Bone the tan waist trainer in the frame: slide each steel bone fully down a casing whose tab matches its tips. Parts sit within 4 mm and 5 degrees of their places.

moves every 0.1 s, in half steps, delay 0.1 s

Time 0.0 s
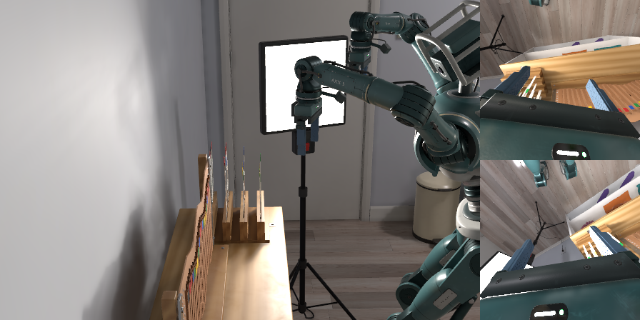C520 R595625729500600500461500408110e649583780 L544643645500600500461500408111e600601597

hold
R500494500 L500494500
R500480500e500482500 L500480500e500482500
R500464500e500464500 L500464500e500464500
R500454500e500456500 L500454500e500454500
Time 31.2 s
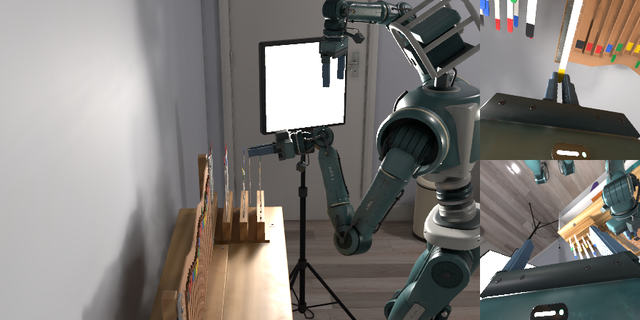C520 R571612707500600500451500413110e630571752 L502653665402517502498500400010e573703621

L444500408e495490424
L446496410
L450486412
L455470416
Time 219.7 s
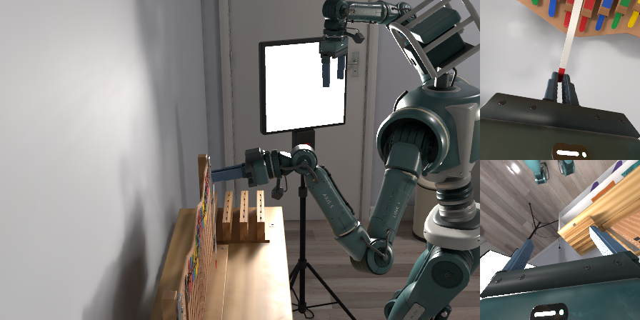C520 R571612707500600500451500413110e630571752 L480638582402517502498499400010e577690577

L493494390500500500500
L494478394
L494460400
L496442410
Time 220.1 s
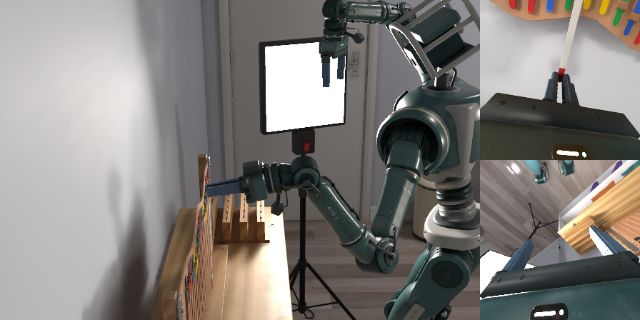C520 R571612707500600500451500413110e630571752 L479636558402517502498500400010e578685570

L495428418
L495420422
L495418422
L497420422
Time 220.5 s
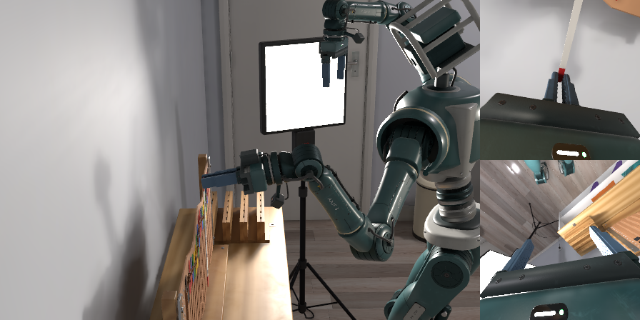C520 R571612707500600500451500413110e630571752 L477621539402518502498499400010e572670562

L495424426
L493432434
L486444443500500502500
L472466461
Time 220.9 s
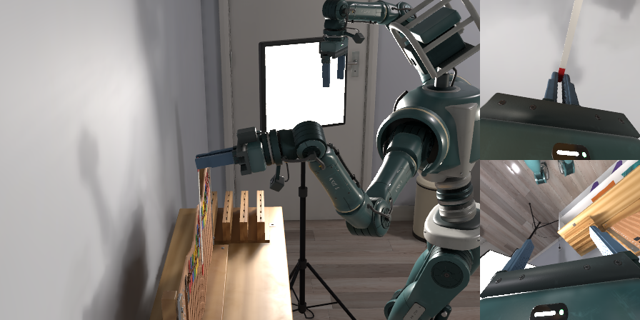C520 R571612707500600500451500413110e630571752 L476605523402518502498499400010e568651555

L461484474
L463498486
L474502495
L486502499
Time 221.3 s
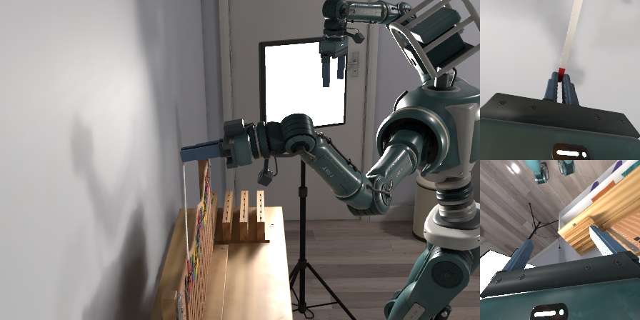C520 R571612707500600500451500413110e630571752 L470600517402517502498500400010e567638554

hold
hold
hold
L500510500500500502509
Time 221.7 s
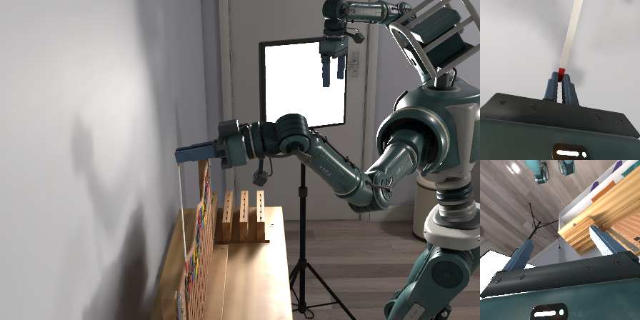C520 R571612707500600500451500413110e630571752 L468600517402518502498499400010e567637554

L500520500
L500526500
L500528500
L500544500500500500509
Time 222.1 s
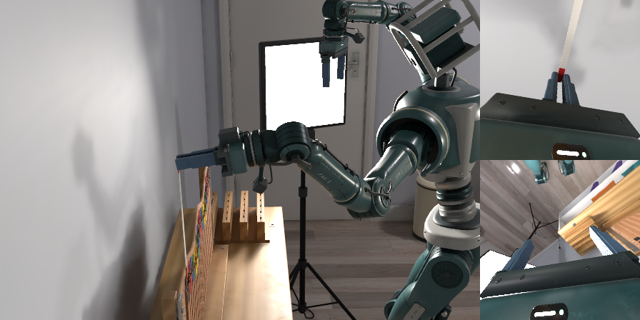C520 R571612707500600500451500413110e630571752 L468604517401517502498499400011e567641554

L500560500
L500584500e510566510
L502602500
L504612500
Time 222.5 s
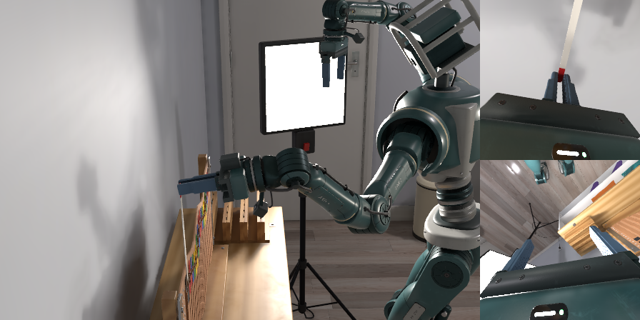C520 R571612707500600500451500413110e630571752 L468619517401517502498499400011e568651556

L504610502
L502606502500500498500
L502604500
L502588500
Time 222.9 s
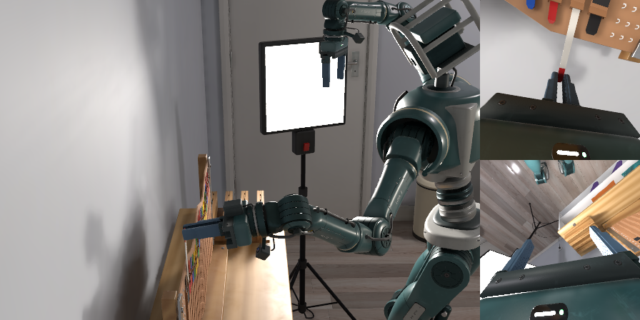C520 R571612707500600500451500413110e630571752 L469643517402517502498499400011e571668561

L500572500
L500552500
L500538500
L500528500
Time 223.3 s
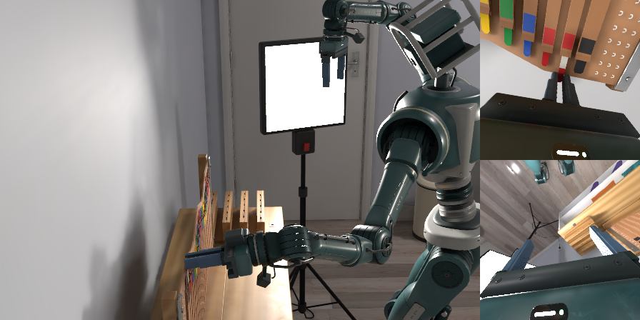C520 R571612707500600500451500413110e630571752 L469657517402518502498499400011e572675565

L500524500
L500530500
L500530500
L498522500
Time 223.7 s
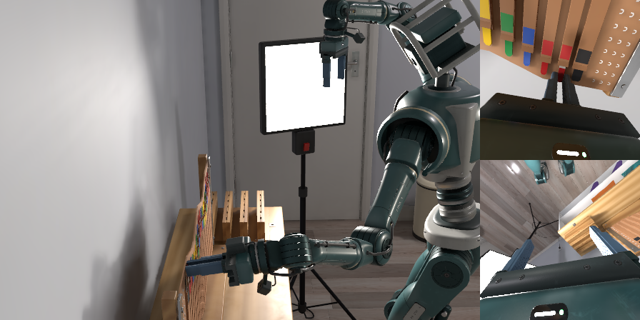C520 R571612707499600500451499413110e630571752 L470662517401517502498499400011e573677566

hold
hold
hold
L510502498502500498510
L526498499
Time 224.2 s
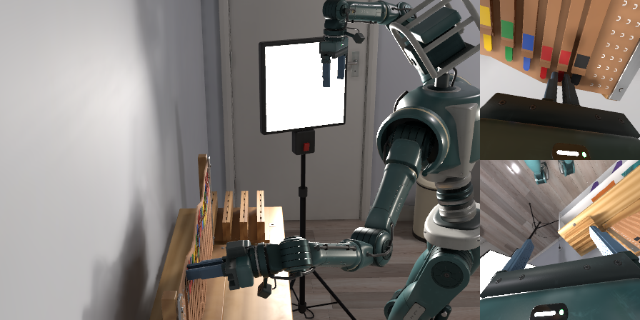C520 R571612707500600500451500413110e630571752 L470663517401517502498499400012e573678567

L546486498500500500500
L558474498
L560452498
L554432498
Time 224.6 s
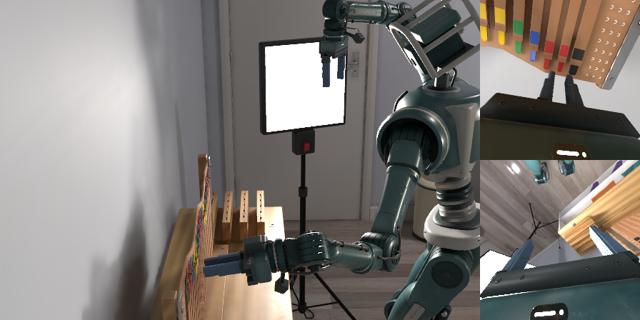C520 R571612707500600500451500413110e630571752 L480659517402517502498500400021e578682567

L548416498e519480475
L544408500
L540412500
L536420498
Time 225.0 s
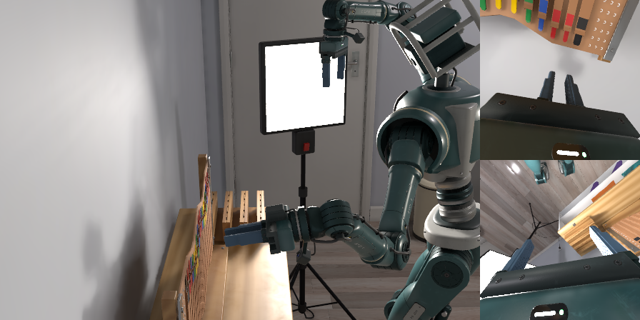C520 R571612707500600500451500413110e630571752 L491641516402517502498500400021e582678562

L530434499
L524446499
L516464499
L508480500
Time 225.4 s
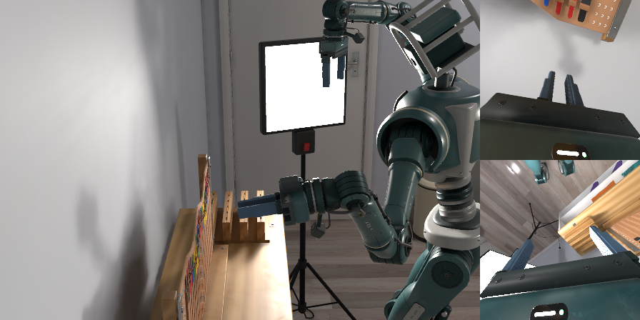C520 R571612707500600500451500413110e630571752 L497627516402517502498500400021e581672558

L504492500
hold
hold
hold
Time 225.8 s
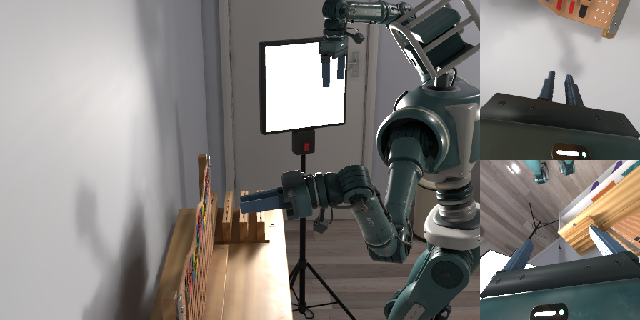C520 R571612707500600500451500413110e630571752 L497626516402517502498500400021e581671557

hold
hold
hold
hold
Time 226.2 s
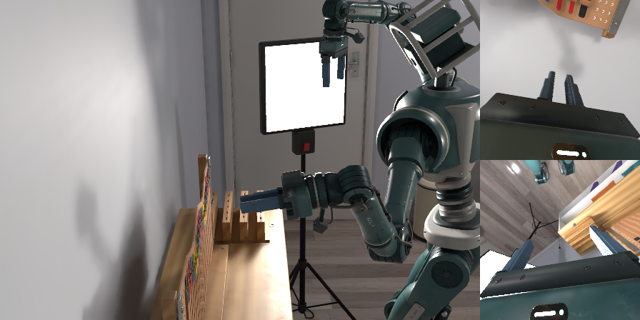C520 R571612707500600500451500413110e630571752 L497626516402517502498500400021e581671557

hold
hold
hold
hold
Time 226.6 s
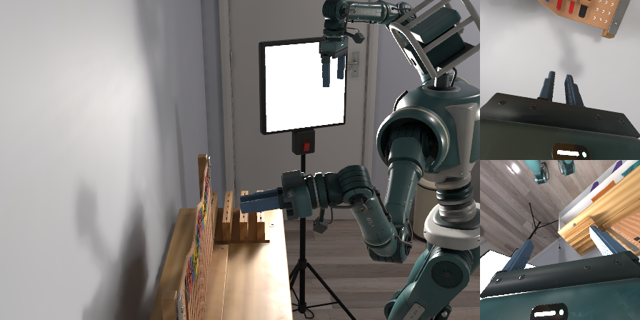C520 R571612707500600500451500413110e630571752 L497626516402517502498500400021e581671557

done
